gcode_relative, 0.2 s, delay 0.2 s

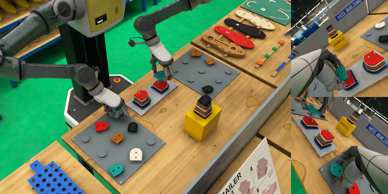R 511 -321 823, 0 0 -100, 93 37 0, 45, tips 14 21 134, 26 82 135, 7 82 135, -11 43 71. L 540 -69 894, 0 0 -100, -100 -1 0, 46, tips 13 -19 134, 26 -81 135, 7 -82 135, -11 -47 60. Base. Camera 1171 -839 1837, -46 49 -74, 73 68 0

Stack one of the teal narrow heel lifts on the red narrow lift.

T1 G91 G1 X0.0 Y0.0 Z0.0 A0.0 B0.0 C0.0 S25.5
T1 M100 (thumb) 0.2 0.3 0.1
T1 M100 (index) 0.0 0.5 0.0
T1 M100 (middle) 0.0 0.3 0.1
T2 G91 G1 X-0.4 Y0.6 Z-1.5 A0.0 B0.0 C0.0 S30.8
